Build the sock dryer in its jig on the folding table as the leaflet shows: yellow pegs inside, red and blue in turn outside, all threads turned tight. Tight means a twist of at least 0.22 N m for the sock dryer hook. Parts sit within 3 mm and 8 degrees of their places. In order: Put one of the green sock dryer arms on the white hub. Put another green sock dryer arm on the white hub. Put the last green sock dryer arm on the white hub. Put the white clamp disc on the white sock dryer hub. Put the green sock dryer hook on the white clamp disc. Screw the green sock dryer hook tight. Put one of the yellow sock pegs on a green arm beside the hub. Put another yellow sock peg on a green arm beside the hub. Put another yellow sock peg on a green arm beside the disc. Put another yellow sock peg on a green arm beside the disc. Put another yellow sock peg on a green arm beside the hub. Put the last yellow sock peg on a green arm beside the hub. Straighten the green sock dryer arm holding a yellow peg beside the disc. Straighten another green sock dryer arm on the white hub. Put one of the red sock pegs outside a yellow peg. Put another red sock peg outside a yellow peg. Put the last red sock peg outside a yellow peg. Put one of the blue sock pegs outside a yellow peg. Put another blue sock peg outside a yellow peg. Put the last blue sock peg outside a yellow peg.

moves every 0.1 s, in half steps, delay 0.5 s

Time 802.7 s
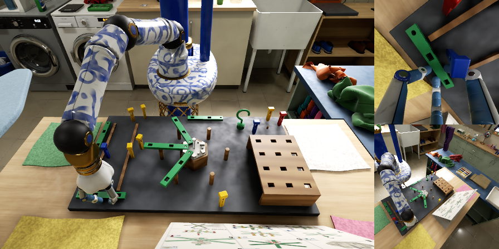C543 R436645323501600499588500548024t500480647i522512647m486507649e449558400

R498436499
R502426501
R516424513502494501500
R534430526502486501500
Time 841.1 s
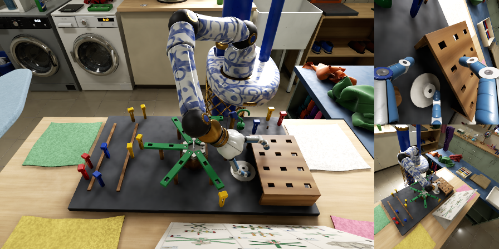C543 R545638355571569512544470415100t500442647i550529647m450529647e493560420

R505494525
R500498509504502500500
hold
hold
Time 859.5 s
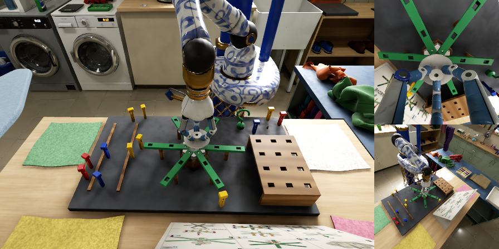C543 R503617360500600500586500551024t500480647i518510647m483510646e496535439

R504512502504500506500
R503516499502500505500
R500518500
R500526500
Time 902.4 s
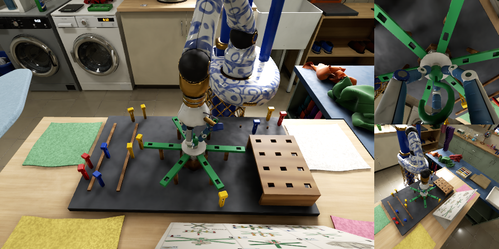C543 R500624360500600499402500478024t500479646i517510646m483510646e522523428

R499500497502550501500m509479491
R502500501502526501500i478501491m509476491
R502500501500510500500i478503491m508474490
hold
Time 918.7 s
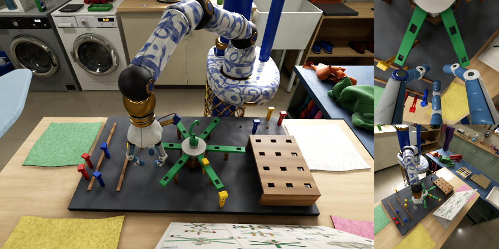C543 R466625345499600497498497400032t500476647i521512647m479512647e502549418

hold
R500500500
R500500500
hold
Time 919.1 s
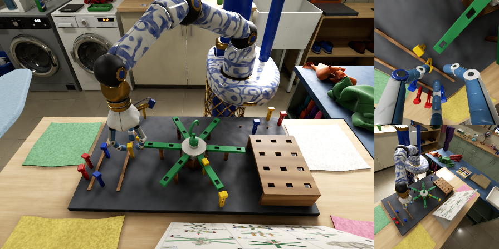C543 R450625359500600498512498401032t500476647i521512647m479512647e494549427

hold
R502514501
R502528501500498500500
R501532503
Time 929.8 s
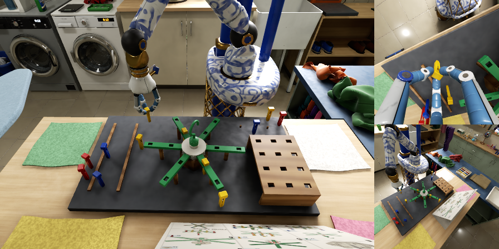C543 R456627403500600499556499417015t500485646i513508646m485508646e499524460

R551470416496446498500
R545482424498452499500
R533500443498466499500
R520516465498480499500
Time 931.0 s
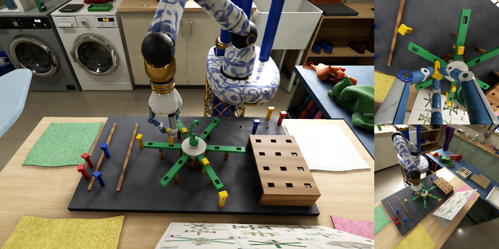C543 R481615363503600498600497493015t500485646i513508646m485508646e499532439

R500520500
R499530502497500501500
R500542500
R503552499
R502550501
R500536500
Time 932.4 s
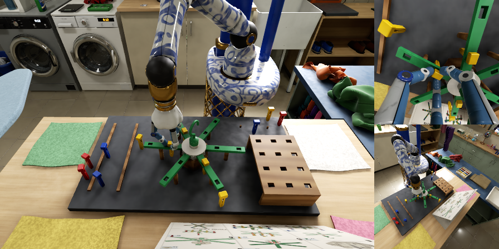C543 R481629362502600496600497493016t500485646i514508647m485509647e496536438

Rt500492501
hold
Rt500496500
hold
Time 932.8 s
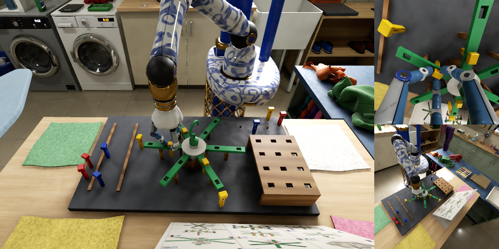C543 R481630362502600496600497493021t500482646i515509646m483510646e496536438

Rt500499500
hold
Rt500501501
hold
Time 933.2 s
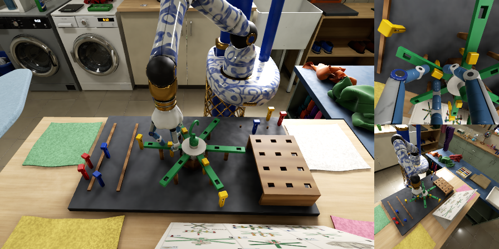C543 R481629362502600496600498493032t500474647i520511647m479512647e496536438

R501498503t500501501
R503484508500504500500t500502500
R505470521501512498500
R513470551503530499500e515460541
R523480579503544499500
R545490589503550499500
R567498585503548499500
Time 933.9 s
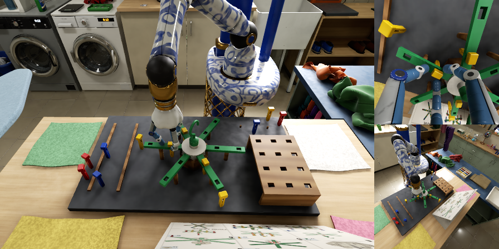C543 R481629363502600496600498493033t500474647i521512647m479512647e496536438

R587502572504540500500
R597502560504534497500
R606502548504528497500
R607502540504524497500
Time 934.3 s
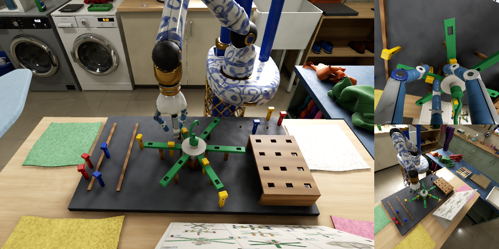C543 R485624375501600496595498470032t500475647i521512647m479512647e500527446

R609502537503522499500
R610502535503520499500
R612502531501518498500
R613502530501516498500
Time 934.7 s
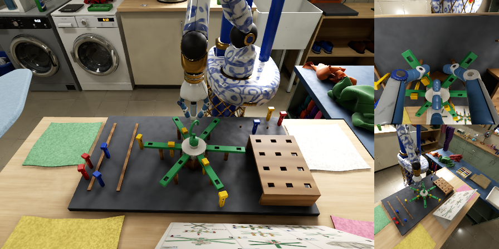C543 R501624387500600497584498446032t500475647i521512647m479512647e514515454

R611500529502516496500
R611500529502516496500
R612502527501516498500
R612502527503516499500
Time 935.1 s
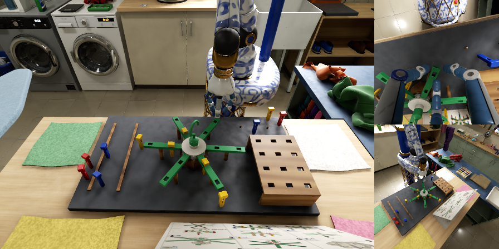C543 R526625396499600498573499432032t500475647i521512647m479512647e530508456

R612502527504516497500
R606502526502516496500
R584502520499512497500
R558502513501508498500
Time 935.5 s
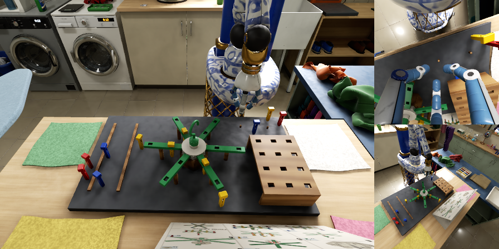C543 R549625402500600499564499423032t500475647i521512647m479512647e544504459

R530500506
R511500501
hold
hold
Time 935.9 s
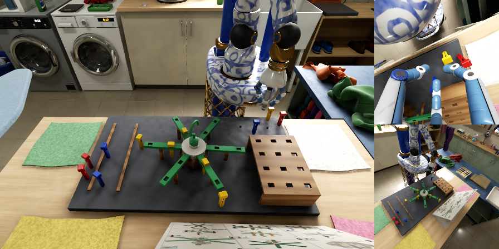C543 R572626408499600499555500416032t500475647i521512647m479512647e552504460

hold
hold
R500514500e478506478
R500530500
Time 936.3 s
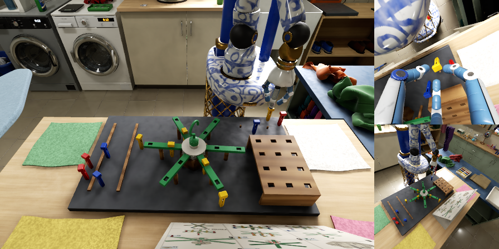C543 R577626410500600500553500415032t500475647i521512647m479512647e552504459

R500532500
R502526501498498499500
R502514501
hold
R500500500
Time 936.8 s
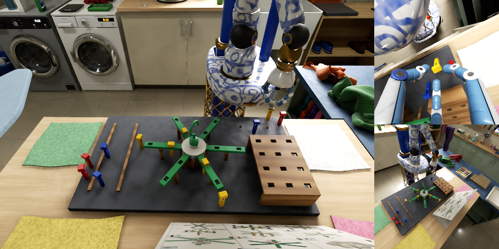C543 R577628409500600500553500415032t500475647i521512647m479512647e550504457

Rt500504500i497499500m503498500
Rt500506500i495498500m505497500
Rt500506500m505497500
Rt500506500i495497500m505497500
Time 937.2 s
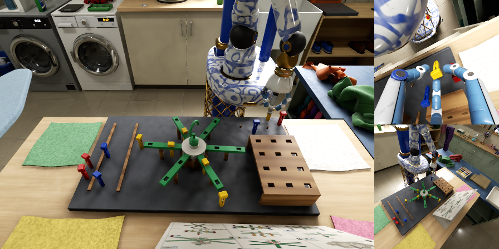C543 R577633409500600499554499416032t500475647i521512647m479512647e546506450

Rt500506500i495497500m505497500
Rt500506500i495497500m505497500
Rt500503499i497498499m504498498
Rt500505497i493496496m508495495
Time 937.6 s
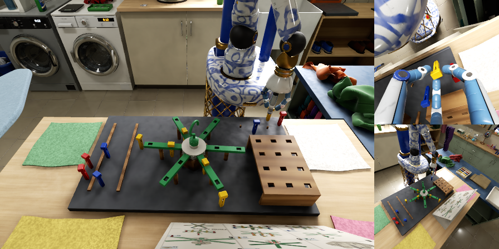C543 R577633409500600499554499416024t500480647i518510647m482510647e546506450

Rt500506496i492495495m509495494
Ri493496496m508495496
hold
hold
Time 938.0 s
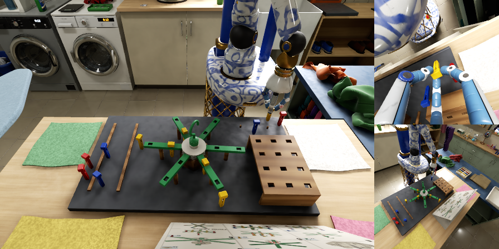C543 R577633409500600499554499416017t500484648i515509648m485509648e546506450

R498478499
R494454495
R484436487500502500500
R472428479502502501500
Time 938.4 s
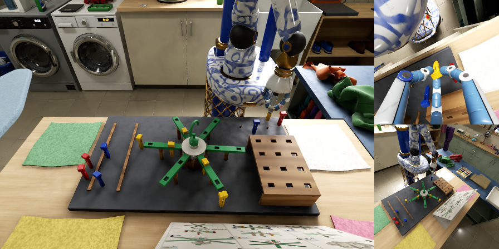C543 R577633409500600499554499416016t500484647i514508647m486508647e546506450

R458432463502502501500
R445444450501502498500
R425464436501504498500
R417482429502504501500
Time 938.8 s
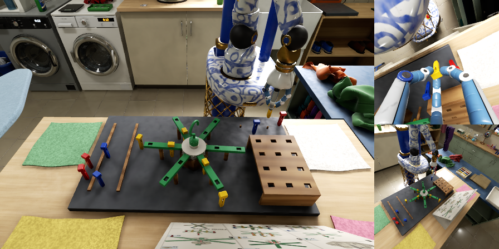C543 R576626409500600499553499415016t500484647i514508647m486508647e549505456

R414494426502504501500
R412498425500504500500
R411500424499506502500
R411502422499506502500m507494496
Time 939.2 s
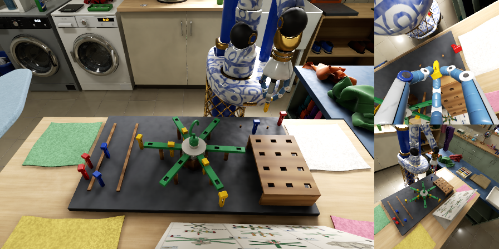C543 R567613400501600499552499415016t500484647i514508647m486508647e559503467

R413502423
R414502426499504502500
R419506430499504502500
R427510436499504502500e449542454
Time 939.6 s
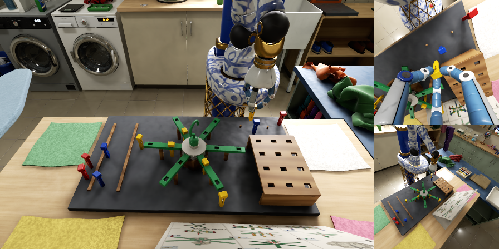C543 R549612385502600501549500413016t500484647i514508647m486508647e539506454

R442514451
R459518466499502502500
R480512481
R495504493
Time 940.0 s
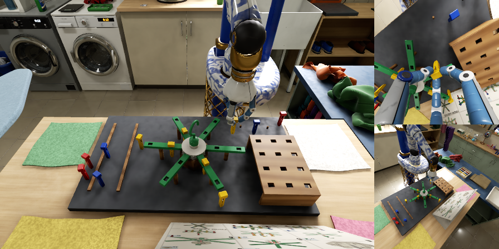C543 R531612369502600501546500411016t500484647i514508647m486508647e525513443

hold
hold
R500508500496498503500
R502514501494498504500
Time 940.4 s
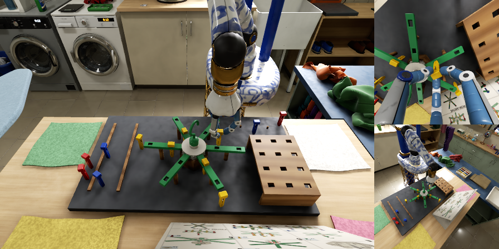C543 R520615360502600502545500411016t500484647i514508646m486508647e517521435

R502524501
R502536501
R500548500
R499554502
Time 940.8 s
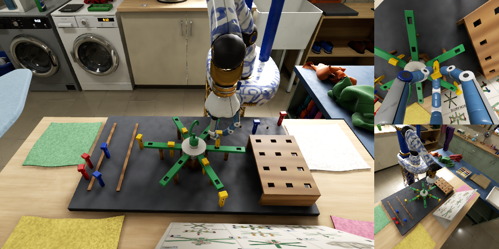C543 R519615359501600501545500411016t500484647i514508646m486508647e516522434

R499544502
R502530501t500504498i495497498m506496497
R502514501t500501499i498499499m502499499
Rt500499500i501500500m499500500
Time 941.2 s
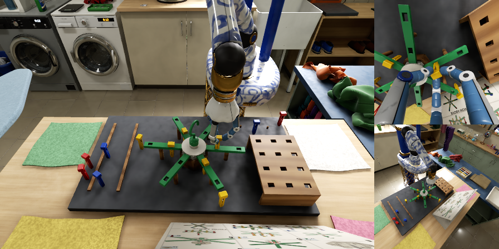C543 R520621359500600499546499411016t500484647i514508646m486508647e516522433

Rt500499500i501501500m499501500
Rt500499500i502501500m498501500
Rt500498500i503502500m498501500
Rt500495500i506504501m495503500
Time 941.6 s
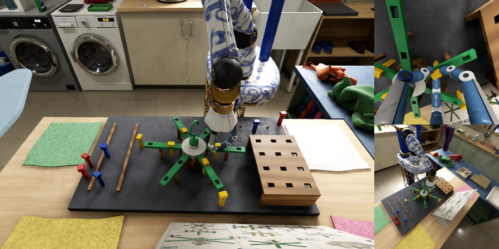C543 R520630360500600499546499411016t500484647i514508647m486508647e515525430

Rt500495500i508505501
Ri508505501
Ri507504501
hold
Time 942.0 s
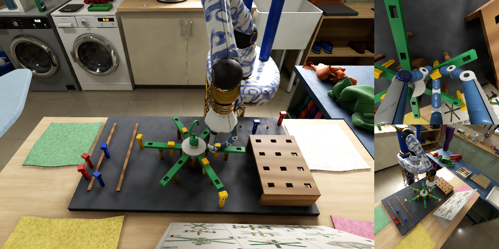C543 R520630360500600498546499411020t500482647i514508646m484509647e515525430

hold
R495484493500504500500
R486470479500512500500
R471468456499526502500i499499500
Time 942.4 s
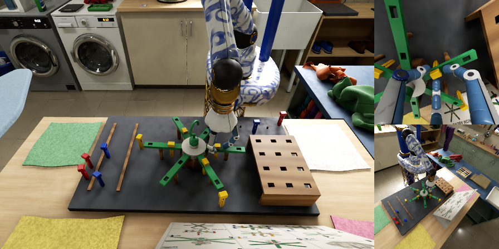C543 R520630360500600498546499411031t500477647i521512646m479511647e515525430

R454478435499542502500i497498500
R445488417497552501500
R438496413496558500500e488560443
R432502421496562500500
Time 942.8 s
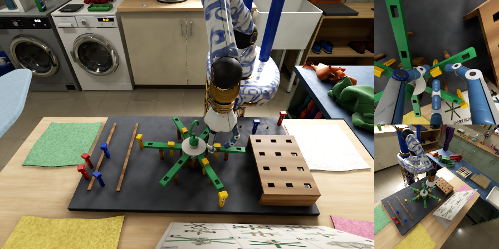C543 R519628359500600498544499410034t500477647i524514647m479511647e515525430

R424506437496566500500
R415504469496568500500
R411504500498570499500
R408504532498568499500
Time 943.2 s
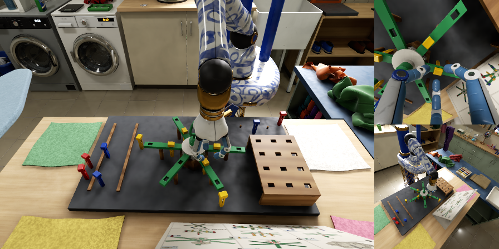C543 R509623344499600498514498401032t500477647i522513647m479512647e515531423

R408504555500564500500
R412502572500556500500
R420502579501552498500
R427502584501548498500
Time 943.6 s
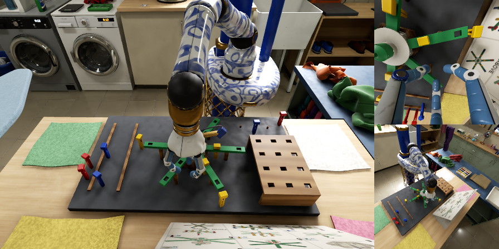C543 R493624334500600497466497406032t500477647i521512647m479512647e512543414

R429502588503544499500e473478549
R432500587503542499500
R437502580503538499500
R452502561503530499500
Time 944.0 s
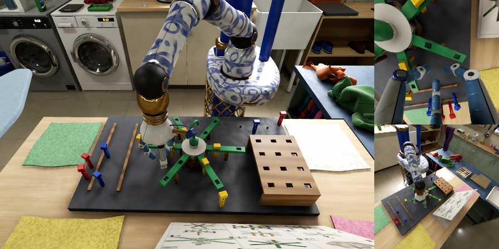C543 R474625346500600497429497430032t500477647i521512647m479512647e507542419

R467502539503520499500
R483500521503510499500
hold
hold
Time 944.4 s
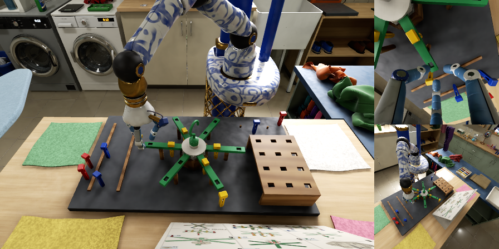C543 R459625364500600498410499457032t500477647i521512647m479512647e501537429

hold
R503506499499508502500
R504514500499514502500
R504520502500512500500
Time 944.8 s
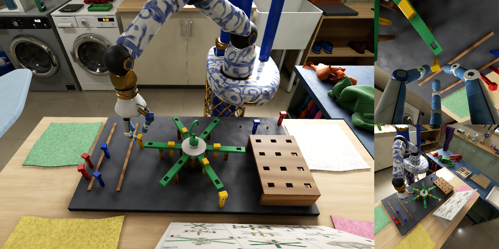C543 R453626372501600499405500468032t500477647i521512647m479512647e499536433

R502522501
R500520500
R500518500
hold
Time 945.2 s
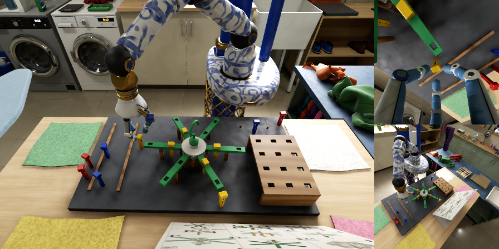C543 R454627372500600499404500472032t500477647i521512647m479512647e499536433

R500504500
hold
Rt500506500i495497500m506497500
hold
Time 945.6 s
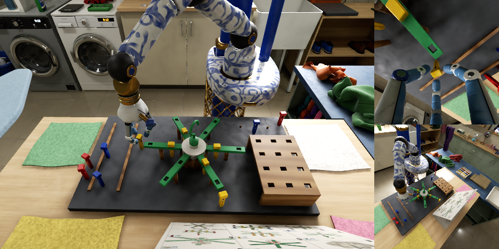C543 R454631372500600499403500476032t500477647i521512647m479512647e499537432

Rt500506500i495497500m506497500
Rt500506499i495497499m506497499
Rt500506499i495497499m506497499
Rt500501500i497498500m501499499
Rt500503498i495497498m506496497
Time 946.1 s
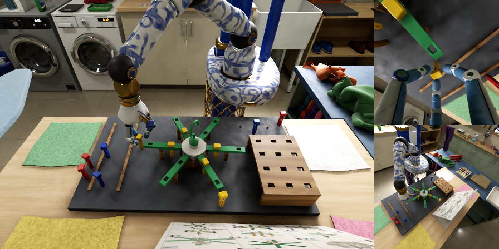C543 R454632372500600499403500475027t500479647i519511647m481510647e499538432

Rt500506497i492496496m509494495
Rt500506497i494497496m508495496
Rt500504498i496498497m506496497
Ri496498498
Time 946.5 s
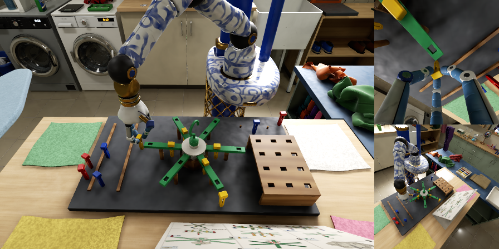C543 R454632372500600499403500475018t500484647i515509647m485509648e499538432

hold
hold
R500480500
R500458500
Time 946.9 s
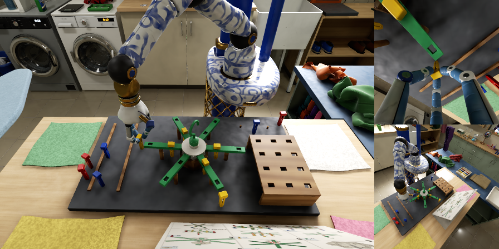C543 R454632372500600499403500475016t500484647i514508646m486508647e499538432

R502436501t500505498
R504426496500502500500i495497498m506495497
R519424485500506500500
R537432471501510498500i494497497m507495496
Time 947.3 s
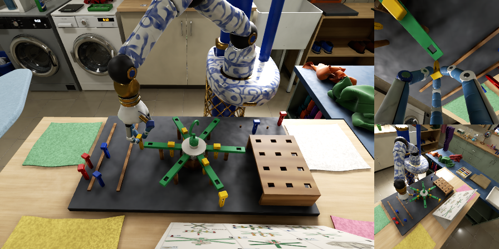C543 R454632372500600499403500475017t500484647i515508646m486508647e499538432

R559458454503514499500t500506498e527490482
R577486440503518499500e528498471
R587504434503520499500m507495496
R591510434503522499500
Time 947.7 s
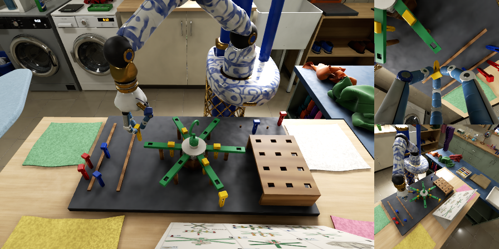C543 R455618371500600499403499476017t500484647i515508646m486508647e502533433

R589512435500520500500
R582512438500518500500
R564512454500514500500
R542512470500510500500
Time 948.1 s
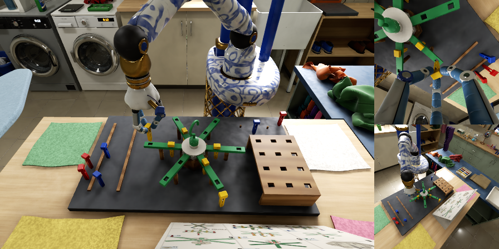C543 R468611361500600500401500487016t500484647i514508646m486508647e507531430

R521506486500506500500
R507502495
hold
hold
